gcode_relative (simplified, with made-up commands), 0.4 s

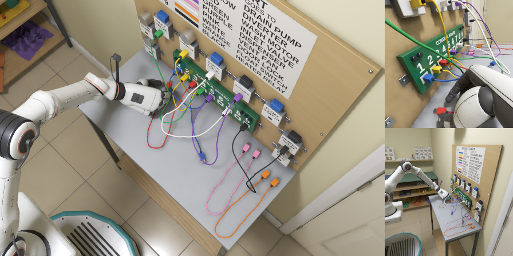R 795 127 43, 69 15 -71, 19 -98 -3, 15, tips 21 41 176, 21 92 178, 9 62 105, -14 57 94, -30 55 84. Base. Camera 362 -459 1368, 27 27 -92, 69 -72 -1

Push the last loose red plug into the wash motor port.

G91 G1 X13.6 Y1.8 Z-14.4 A-0.5 B-0.7 C1.7 S15.1
